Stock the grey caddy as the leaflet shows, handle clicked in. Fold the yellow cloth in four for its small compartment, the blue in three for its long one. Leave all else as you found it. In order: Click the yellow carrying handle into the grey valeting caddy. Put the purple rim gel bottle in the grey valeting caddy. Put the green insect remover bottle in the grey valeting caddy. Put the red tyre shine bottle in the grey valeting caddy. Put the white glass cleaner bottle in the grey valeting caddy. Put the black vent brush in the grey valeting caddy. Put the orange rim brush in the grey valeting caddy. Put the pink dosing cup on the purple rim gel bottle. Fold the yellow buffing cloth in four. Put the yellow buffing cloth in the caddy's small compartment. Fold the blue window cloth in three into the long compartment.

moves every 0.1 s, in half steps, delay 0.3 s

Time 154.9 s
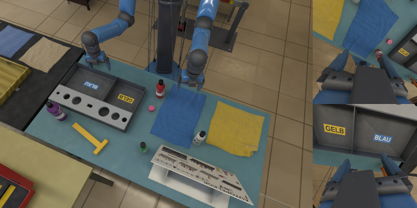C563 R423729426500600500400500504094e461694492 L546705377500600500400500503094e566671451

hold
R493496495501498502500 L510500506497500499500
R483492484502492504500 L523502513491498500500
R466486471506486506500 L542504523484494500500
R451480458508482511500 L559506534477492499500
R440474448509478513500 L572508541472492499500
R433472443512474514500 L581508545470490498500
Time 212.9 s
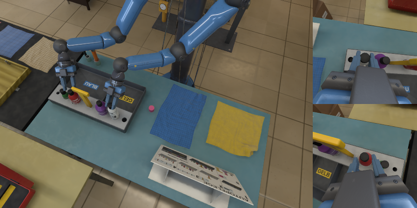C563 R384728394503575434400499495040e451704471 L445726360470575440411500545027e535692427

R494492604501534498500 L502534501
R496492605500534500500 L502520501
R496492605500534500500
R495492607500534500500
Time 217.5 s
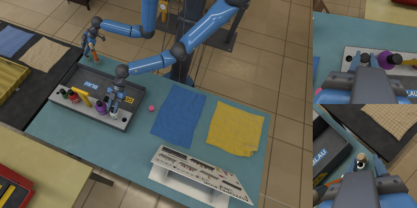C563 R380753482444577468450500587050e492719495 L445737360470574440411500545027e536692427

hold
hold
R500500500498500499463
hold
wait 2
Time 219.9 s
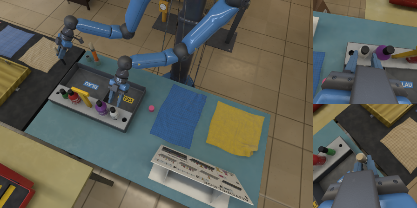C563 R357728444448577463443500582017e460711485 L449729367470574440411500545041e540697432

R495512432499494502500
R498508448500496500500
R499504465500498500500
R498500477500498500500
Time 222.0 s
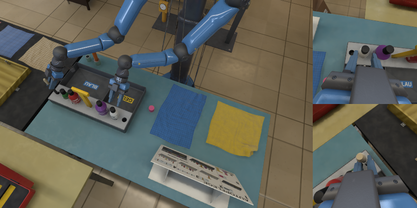C563 R351738398450577459436500577017e448699465 L449728367470574440411500545041e540697432

R502588501
R500596503 L487508494
R502600504
R502586504
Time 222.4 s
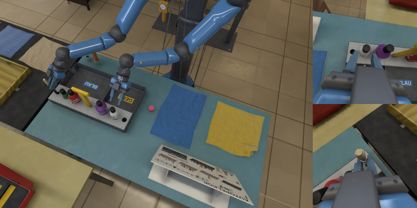C563 R351740398447573457436499577016e448700465 L451727368470574440411500545041e540697432

R503568505
hold
hold
R502542504
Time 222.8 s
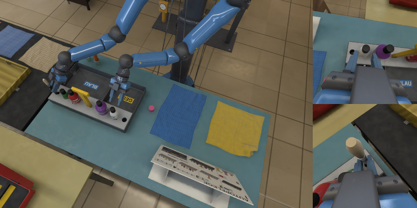C563 R351746398448574457436500577015e448700466 L450728368470574440411500545041e540697432

R502528504
R503512505
R505494504
R505480504
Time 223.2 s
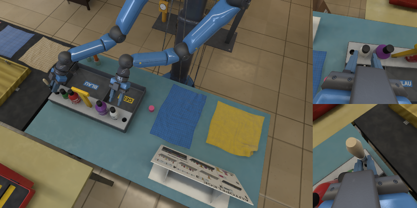C563 R351746398448574457436500577015e448700466 L450728368470574440411500545041e540697432

R502470501
R502480501
R502494501
hold
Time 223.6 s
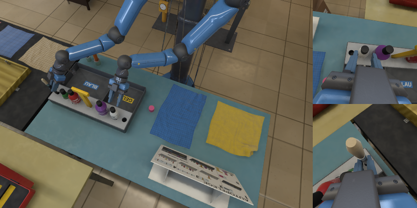C563 R351743399451577459436500577015e448700465 L449728367470574440411500545041e540697432

hold
hold
hold
R505500512499500502500
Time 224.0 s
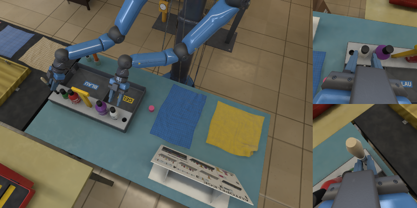C563 R352742399451577459436500577015e448700465 L449728367470574440411500545041e540697432

R510502522497500503500
R510504528497500503500
R511506530497500503500
R509510524497500503500
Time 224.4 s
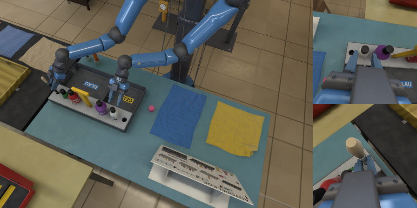C563 R353743401450576459436500577015e450702467 L449728367470575440411500545041e540697432

R505514512
R503514505
R502512501500500500514
R500508500
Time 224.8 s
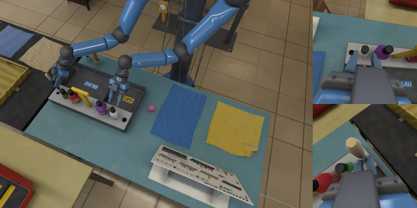C563 R354745406449575457436500577015e454705471 L449728368470574440411500545041e540697432

hold
hold
hold
hold
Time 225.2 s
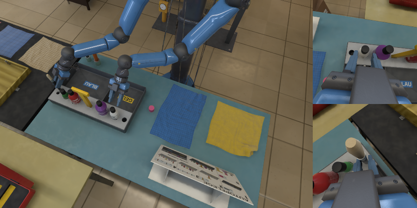C563 R354747406449575457436500577029e454705471 L449728367470574440411500545041e540697432

R500496500
R498488499
R497480497501500498500
R497474497503500497500
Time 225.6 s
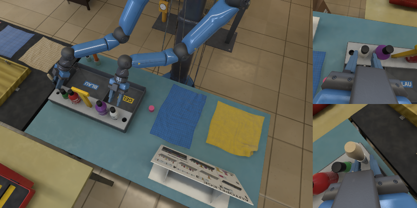C563 R354746406449575457436500577029e454705471 L449728367470574440411500545041e540697432

R497470497503500497500
R497472497503500497500
R497476497
R498486499501500498500
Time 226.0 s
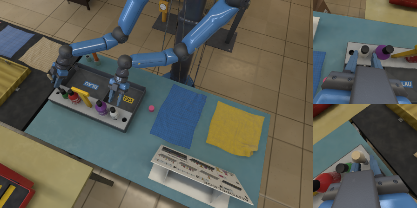C563 R354741406450576459436500577029e452704470 L449728368470574440411500545041e540697432

hold
hold
R500500500500500500471
hold
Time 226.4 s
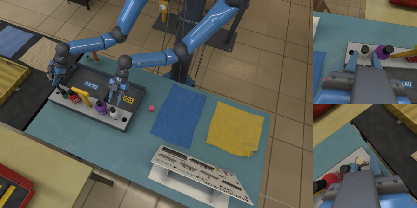C563 R353738405451577459436500577029e451703469 L449728367470574440411500545041e540697432

hold
hold
hold
hold
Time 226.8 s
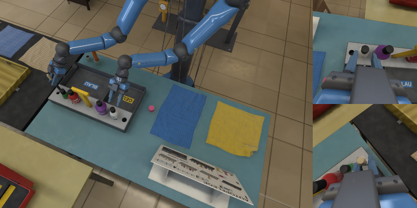C563 R353738405451577459436500577020e450703469 L449728367470574440411500545041e540697432

R500490497
R499482492
R498482485
R496488478
R495494475
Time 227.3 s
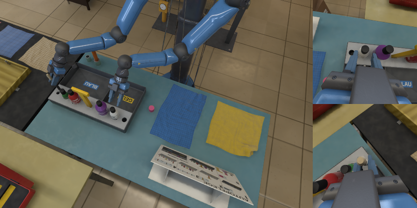C563 R353737405451577459436500577020e450702469 L449728368470574440411500545041e540697432

R497498479
R498498487
hold
hold
